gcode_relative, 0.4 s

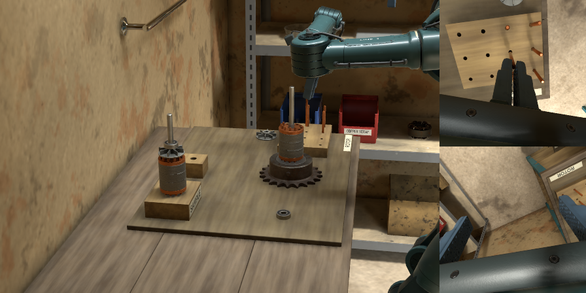R 290 -202 1194, 0 0 -100, 0 100 0, 110. L 457 20 970, 23 -2 -97, -9 -100 0, 4. Base. Camera -180 1789 1579, 42 -82 -38, -89 -45 -2

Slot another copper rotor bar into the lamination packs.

T2 G91 G1 X-21.4 Y40.0 Z73.4 A0.0 B0.0 C0.0 S0.3
